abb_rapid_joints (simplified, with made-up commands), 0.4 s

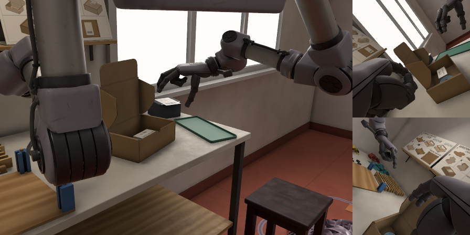R joints -16 36 125 82 -54 -52, 388 -204 217, 24 41 -88, 44 77 47, 85, tips 15 -3 124, 25 97 125, 5 97 126, -11 40 66, -27 38 59. L joints -15 -1 129 44 -70 -47, 400 127 206, 29 -31 -91, -61 67 -42, 0, tips 33 -78 94, 26 -110 121, 5 -40 64, -11 -37 59, -27 -36 54. Torso joints 578. Base. Camera -469 333 472, 80 -51 -31, -53 -85 3
T_ROB_R: MoveAbsJ [-16.2,35.7,124.5,81.6,-54.2,-51.7], v10, fine, tool0;
T_ROB_R: g_MoveTo 85.5;
T_ROB_R: Set_thumb [14.6,-3.5,124.3];
T_ROB_R: Set_index [25.1,96.9,125.4];
T_ROB_R: Set_middle [5.0,97.0,125.7];
T_ROB_R: Set_ring [-11.3,40.0,65.7];
T_ROB_R: Set_little [-27.1,37.9,59.4];
T_ROB_L: MoveAbsJ [-15.3,-0.7,129.3,43.7,-69.7,-46.5], v10, fine, tool0;
T_ROB_L: g_MoveTo 0.0;
T_ROB_L: Set_thumb [33.0,-78.4,94.4];
T_ROB_L: Set_index [26.5,-110.5,121.0];
T_ROB_L: Set_middle [5.0,-40.1,63.9];
T_ROB_L: Set_ring [-11.2,-37.4,58.5];
T_ROB_L: Set_little [-26.9,-36.5,54.5];
Set_torso [577.7];
Set_base [0.0,0.0,0.0];

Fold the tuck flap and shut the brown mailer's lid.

T_ROB_R: MoveAbsJ [-16.5,36.1,124.7,81.8,-53.9,-51.6], v40, fine, tool0;
T_ROB_R: g_MoveTo 85.2;
T_ROB_R: Set_thumb [14.7,-2.6,124.4];
T_ROB_R: Set_index [25.2,97.1,125.3];
T_ROB_R: Set_middle [5.0,97.1,125.7];
T_ROB_R: Set_ring [-11.4,39.9,65.7];
T_ROB_R: Set_little [-27.4,38.0,58.8];
T_ROB_L: MoveAbsJ [-15.5,-0.9,129.5,43.7,-69.6,-46.7], v100, fine, tool0;
T_ROB_L: Set_thumb [33.1,-78.3,94.4];
T_ROB_L: Set_index [26.7,-111.1,120.2];
T_ROB_L: Set_middle [5.0,-40.7,63.6];
T_ROB_L: Set_ring [-11.0,-37.5,58.2];
T_ROB_L: Set_little [-26.7,-35.7,54.6];
Set_base [25.1,24.3,-3.4];
